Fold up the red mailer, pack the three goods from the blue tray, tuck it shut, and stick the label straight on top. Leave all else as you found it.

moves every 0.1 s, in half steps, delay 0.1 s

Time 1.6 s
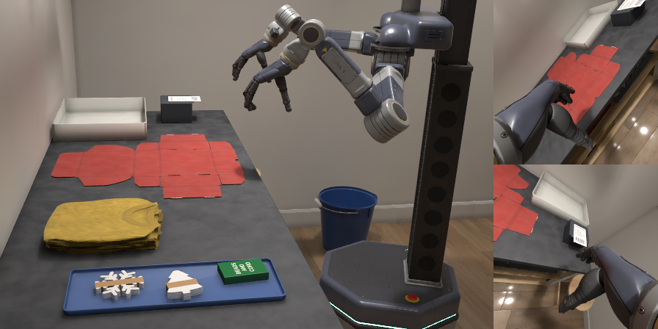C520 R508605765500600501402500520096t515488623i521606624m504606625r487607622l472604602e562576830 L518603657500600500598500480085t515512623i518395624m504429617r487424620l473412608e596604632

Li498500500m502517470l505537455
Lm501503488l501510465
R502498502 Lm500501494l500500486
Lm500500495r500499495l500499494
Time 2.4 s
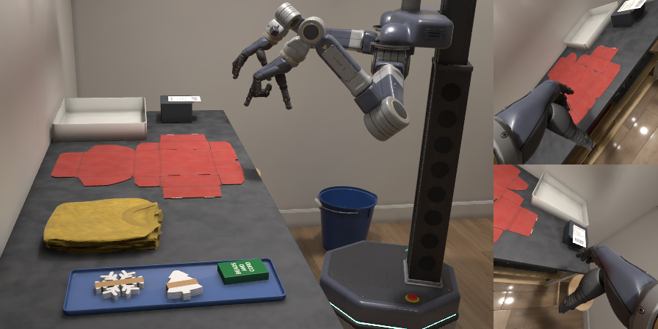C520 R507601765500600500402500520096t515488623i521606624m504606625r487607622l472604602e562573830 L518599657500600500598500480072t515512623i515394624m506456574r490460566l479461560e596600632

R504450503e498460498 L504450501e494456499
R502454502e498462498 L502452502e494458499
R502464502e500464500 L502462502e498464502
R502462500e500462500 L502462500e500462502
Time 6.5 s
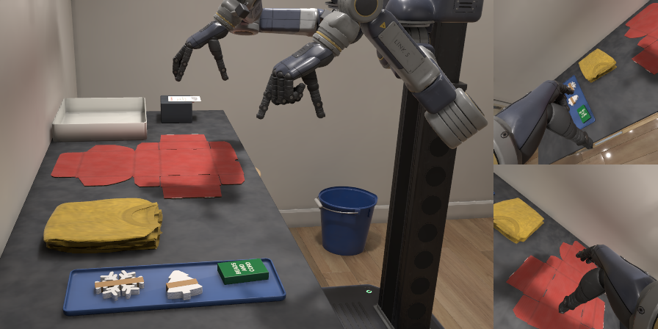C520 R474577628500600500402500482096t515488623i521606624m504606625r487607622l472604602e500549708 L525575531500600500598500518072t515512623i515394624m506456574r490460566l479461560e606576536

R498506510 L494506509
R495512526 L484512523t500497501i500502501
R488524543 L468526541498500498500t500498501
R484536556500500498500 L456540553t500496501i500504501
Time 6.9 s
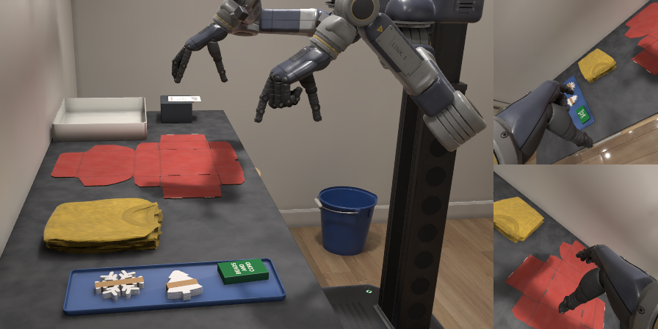C520 R473580630500600501402500482096t515488623i521606624m504606625r487607622l472604602e500552712 L522577533500600500598499518069t515510624i515396624m506456574r490460566l479461560e603578536

R481544564 L449546560500500498500
R478544565500502498500e509528563 L446548562500502498500t500495500i500505500e459516505
R480544566e513526563 L448550564501502496500t500491502i500509502m500500499r500500499l500500499e459514505
R482544566e517530562 L448550564t500497500i500504500m500500501r499500500l501500500e454518508
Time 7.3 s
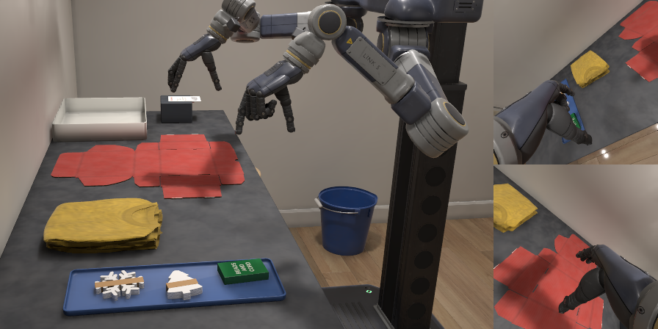C520 R469588642501600501402501483096t515488623i521606624m504606625r487607622l472604602e502557723 L511587544503600500598497517063t515506624i515401625m506456574r490460566l479461560e597582537

R480544566498500498500e520532560 L446550563500500498500t500495501i500506501m500501500r500500499e450516509
R480544566e524530557 L446548562500500498500t500486501i500514501m500500497r500500498l500500498e447514511
R480544566 L446548562500500498500t500499499i500501499m500499500r500500501l500500501e447514515
R480544566 L446550563500500498500t500502499i500499499m500500501r500500501l500500501e444512516
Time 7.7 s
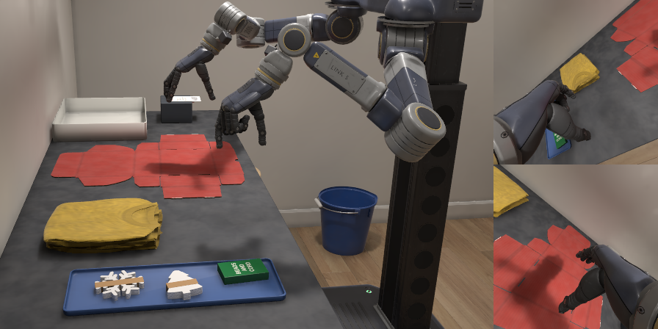C520 R464600658503600500402503483096t515488623i521606624m504606625r487607622l472604602e508565739 L498600559506600501598494517044t515494626i515414627m506457572r490460565l479461558e583586540

R480546566500502498500 L446550563500500498500t500504498i500496497m500500502
R478544565 L446550562500500498500t500498498i500503494
R478544565 L446550562500500498500t500496497
R480546566500500498500 L448550562500502498500t500495493i500504493
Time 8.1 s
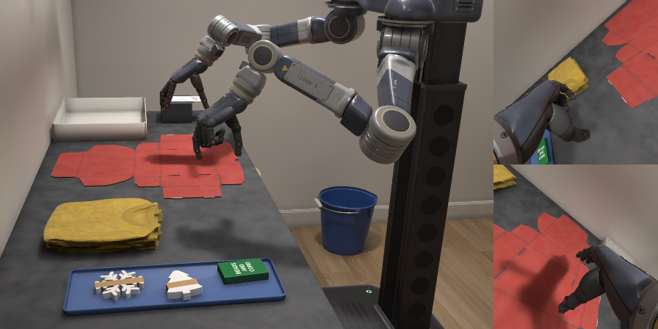C520 R459610672504600500401504484096t515488623i521606624m504606625r487607622l472604602e515572750 L485612573508600502598492517046t515496624i516414622m506457574r490460566l479461560e570589545

R480546566e532518534 L448548562500502498500t500496493e442504528
R480544566e531514532 L446548562500500498500t499497494i499504493
R480542566500502498500e530516528 L447550560t500495496i500502500
R480544566e529520521 L446550562500500498500t500490498i501509498m500500498r500500498l500500498
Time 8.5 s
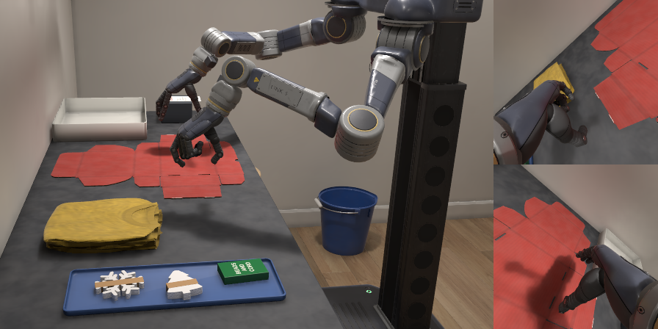C520 R454621687505600501401505484096t515488623i521606624m504606625r487607622l472604602e523576757 L473623587511599502598489516038t515490616i515418614m506456574r490460566l479461560e558590552

R481546564e529520519 L446550562t501496492i501503493m500500499r500499500l500500499
R481544564e525516517 L447548560500500498500m500500501r500500501l500500501
R481542562500500498500 L449548558t500501494i500499495m500500501r500500501l500500501
R484538556 L452542552500500500500t500498497i500502499
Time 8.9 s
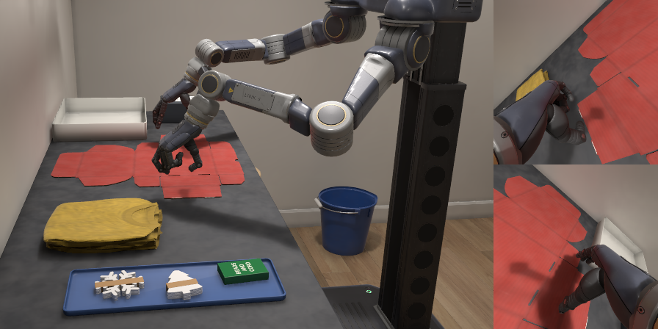C520 R450630699506600501401506484096t515488623i521606624m504606625r487607622l472604602e528579761 L462633599513599502598487516030t516484609i516423608m506457574r490460566l479461559e548590561

R489528541 L467532539t500495499i500504499m500500499r500500499l501500499
R493516525 L482518523t501489498i502510497m500500497r500500497l501500497
R498506512 L492508509502500500500t500498500i500502500m500500501r500500499l501500500
L500500502t500502500i499497501m500500501r500500501l500500501
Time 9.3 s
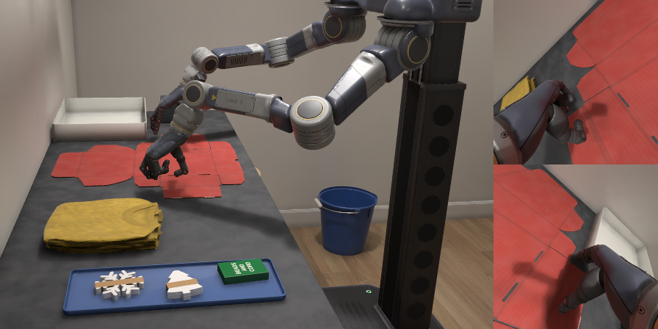C520 R447637709507600501402507484096t515488623i521606624m504606625r487607622l472604602e531582762 L454641608514599502598486516022t516479606i517427606m506456573r490460565l479461558e541590570

Li499495502
hold
hold
hold
R502496498
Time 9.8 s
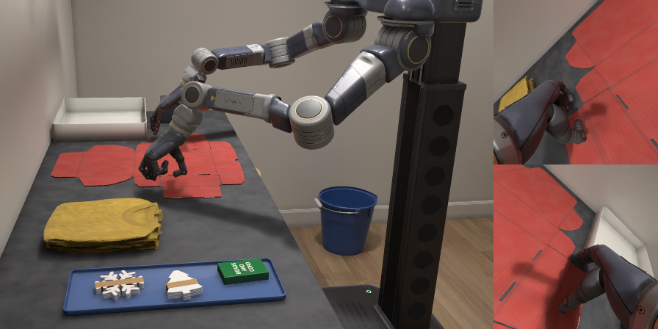C520 R446637709507600501402507484096t515488623i521606624m504606625r487607622l472604602e531582762 L454641608514599502598486516025t516481606i516425608m506456574r490460566l479461559e540590570

R504496499 L504498499
R504496499
hold
hold
R502506498 L504508499
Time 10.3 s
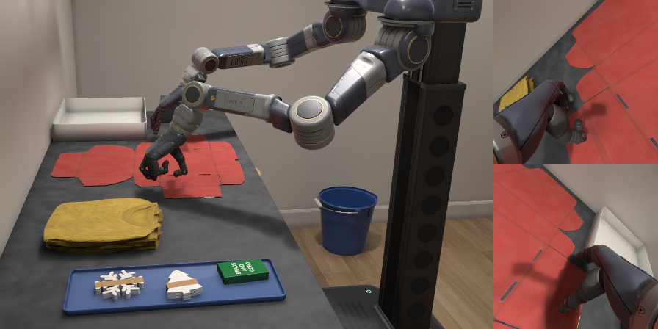C520 R447636709507600501402507484096t515488623i521606624m504606625r487607622l472604602e531582762 L454641608514599502598486516025t516481606i516425608m506456574r490460566l479461559e540590570

R505516497 L504516499
R505524497 L505524497
R504526499 L506526499
R504520499e497504495 L504520499
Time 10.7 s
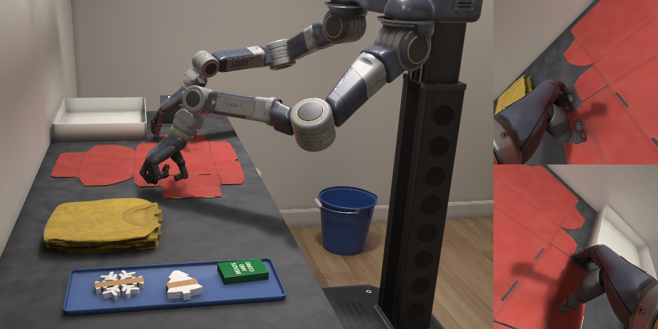C520 R447641709507600501402507484096t515488623i521606624m504606625r487607622l472604602e532585761 L454645608514599502598486516025t516481606i516425608m506456574r490460566l479461559e542592570

R502512498 L502512498
hold
hold
hold
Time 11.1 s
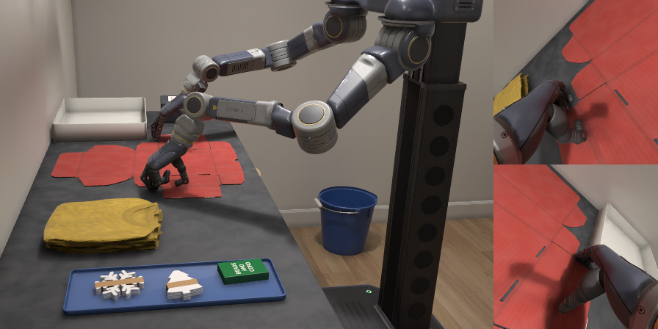C520 R447642709506600501401506484096t515488623i521606624m504606625r487607622l472604602e532584762 L454647608513599502598486516025t516481606i516425607m506456574r490460566l479461559e542593571

R504502499 L508502501
R509502497 L514502502
R522500490m500501500 L527500497i500499501e515504484
R538500482 L543500489e527508476
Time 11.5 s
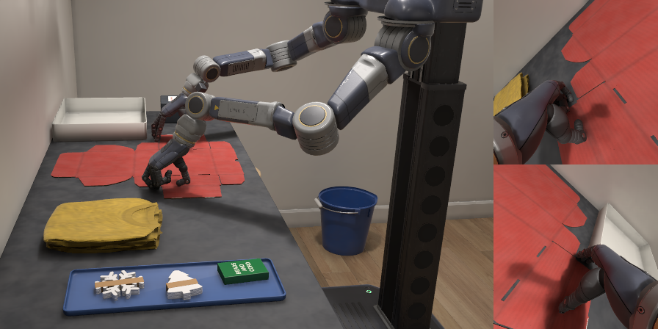C520 R449643708506600501401506484096t515488623i521606624m504608625r487607622l472604602e533585762 L457647608513599502598486516025t516481606i516425607m506456574r490460566l479461559e544593569

R546500480m501499501 L552502481e537516472
R551500477500498498500 L555502477500498500500
R553500477 L557502478
R551502477500498498500m500498501 L557502478
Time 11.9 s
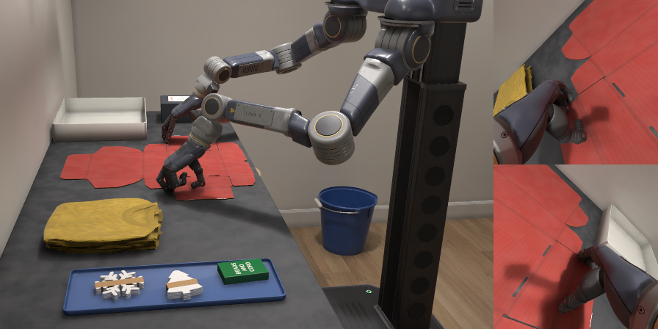C520 R458642704506600501402506484096t515488623i521606624m504608625r487607622l472604602e536587763 L467647604513599502598487516026t516481606i516424607m506456574r490460566l479461559e551596564

R551502477m500497501 L555502477
R551502475e511506504 L555502477500498498500i499500501
R551502477500498498500i500499500m501496500 L557502478e544510479
R551502477m501495500 L557502478e546510482
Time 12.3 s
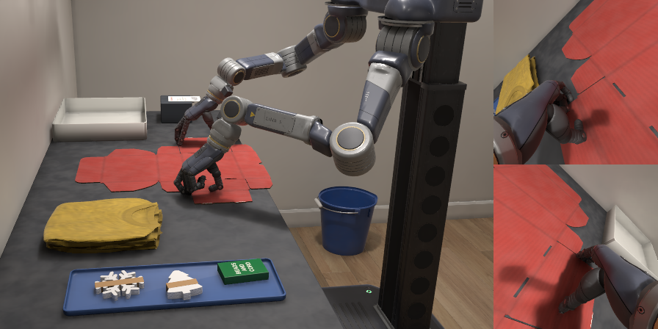C520 R470642698506600501402506483096t515488623i521606624m504608625r487607622l472604602e541590765 L480647599513599503598487517026t516481606i516424608m506456574r490460566l479461559e565601558

R551502477i500499500 L555502477498498498500
R551500477500498498500 L557502478
R551500477 L557502476
R549498478i501500500 L553500477
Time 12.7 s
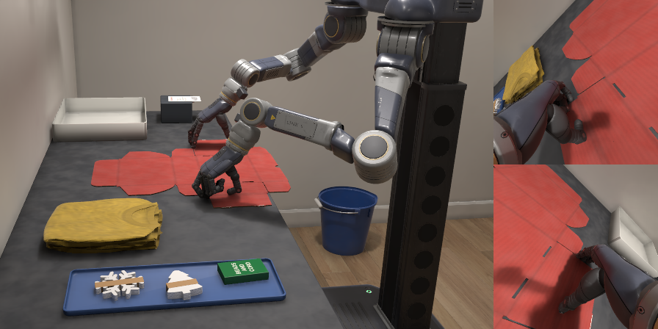C520 R479642694506600501402506482096t515488623i521605624m504606625r487607622l472604602e544592765 L490647595513599502597487518026t516481606i516424608m506456574r490460566l479461559e573604556

R536486482500498498500 L538486478
R523472486500496498500i501501500 L522472482500498498500i500501500
R519470483502488502500i500501500m500501500 L492466488501498496500e478478484
R525478476503478505500m499502500 L470468497
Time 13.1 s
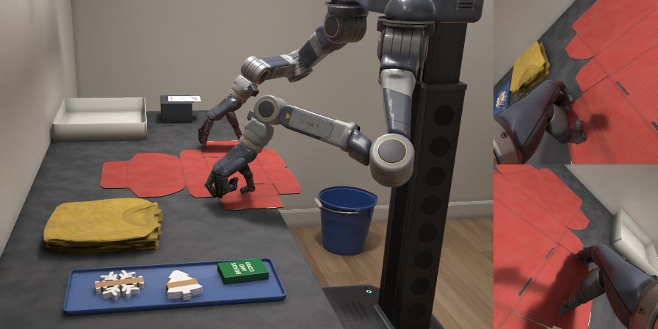C520 R487638689506600502403506477096t515488623i522606624m505604625r487607622l472604602e545593765 L495642590514599503597486519025t516481606i516425608m506456574r490460566l479461559e580603553

R532488471503470507500 L459474503501500496500
R539496466503466509500e495484507 L457480504501500494500
R541498465504466509500m500501500e491484504 L457482504
R541498465505466507500 L457484502501500496500
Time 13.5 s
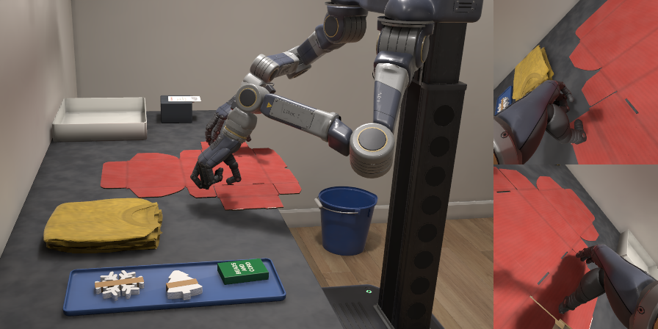C520 R494636682499600506411501455096t515488623i522606624m504606625r487607622l472604602e544590766 L486637591518598503597482519025t516481606i516425608m506456574r490460566l479461559e568598553

R541498465503464507500 L457484502501500496500
R541500465503464509500 L457484504501500496500
R541500467504466509500 L457484504501500496500
R541498467504466509500 L457484504501500496500
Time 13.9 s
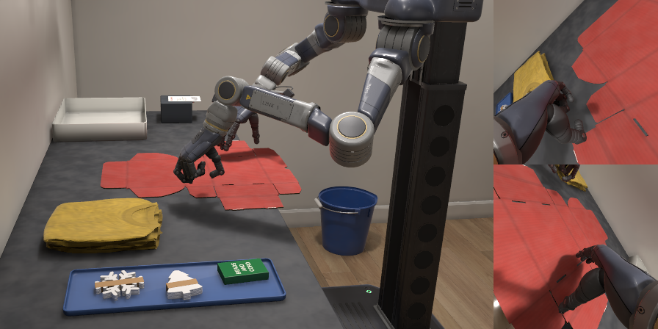C520 R503636674491599507427498432096t515488623i522606624m504606625r487607622l472604602e541588766 L476634592522598504596478519025t516481606i516425608m506456574r490460566l479461559e557593556

R541500465503466507500 L457482504503500496500
R541500465503466507500 L459482505503500496500e457470513
R539498466503466509500 L459484503501500496500e457468515
R541498467503466509500 L457484502501500496500
